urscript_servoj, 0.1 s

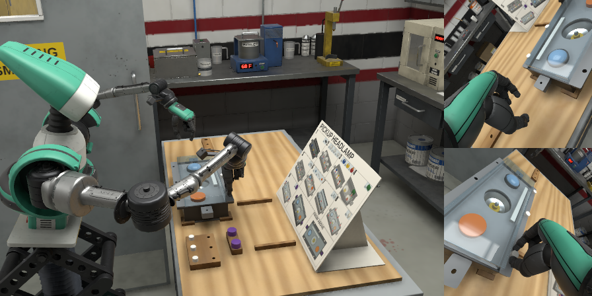R joints 97 36 -80 81 112 -72 -45, 551 -63 93, -1 -3 -100, 4 100 -3, 4, tips 15 32 124, 16 57 126, 6 45 63, -10 43 56, -22 42 51. L joints 76 94 -53 122 98 -63 0, 449 318 136, 1 0 -100, -87 49 -1, 22, tips 15 -21 124, 15 -73 125, 6 -43 74, -10 -40 66, -21 -39 59. Torso joints 208. Base. Camera 348 -1269 773, 14 91 -40, 99 -17 -3
servoj([1.6941, 0.6283, -1.3972, 1.4101, 1.9471, -1.2649, -0.7900]) # right
rq_move(245) # right
set_thumb([0.015, 0.032, 0.124]) # right
set_index([0.016, 0.057, 0.126]) # right
set_middle([0.006, 0.045, 0.063]) # right
set_ring([-0.010, 0.043, 0.056]) # right
set_little([-0.022, 0.042, 0.051]) # right
servoj([1.3199, 1.6403, -0.9246, 2.1264, 1.7190, -1.0936, -0.0064]) # left
rq_move(197) # left
set_thumb([0.015, -0.021, 0.124]) # left
set_index([0.015, -0.073, 0.125]) # left
set_middle([0.006, -0.043, 0.074]) # left
set_ring([-0.010, -0.040, 0.066]) # left
set_little([-0.021, -0.039, 0.059]) # left
set_torso([0.208])
set_base([0.000, 0.000, 0.0000])

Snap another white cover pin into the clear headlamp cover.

servoj([1.6945, 0.6291, -1.3963, 1.4101, 1.9463, -1.2696, -0.7884]) # right
rq_move(242) # right
set_index([0.016, 0.058, 0.126]) # right
set_middle([0.006, 0.044, 0.063]) # right
set_little([-0.021, 0.042, 0.051]) # right
servoj([1.3209, 1.6391, -0.9235, 2.1262, 1.7185, -1.0954, -0.0052]) # left
set_little([-0.021, -0.039, 0.060]) # left
set_base([0.000, 0.000, -0.0002])
